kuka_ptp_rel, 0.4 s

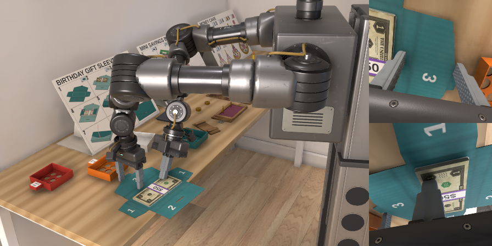R joints 83 9 -113 106 -44 -25 114, 452 37 22, 19 39 -90, -90 44 0, 0. L joints 92 3 -124 78 -57 10 51, 549 79 19, -2 1 -100, 90 -43 -2, 71. Torso joints 692. Base. Camera 147 1102 736, 19 -88 -43, -98 -19 -4

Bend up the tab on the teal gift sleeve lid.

R: PTP_REL {A1 -0.01, A2 0.00, A3 0.00, A4 -0.05, A5 0.02, A6 0.04, A7 -0.04}
L: PTP_REL {A1 -0.63, A2 -0.74, A3 -0.29, A4 -2.03, A5 0.15, A6 0.57, A7 -0.93}
L: GRIP(70.8)
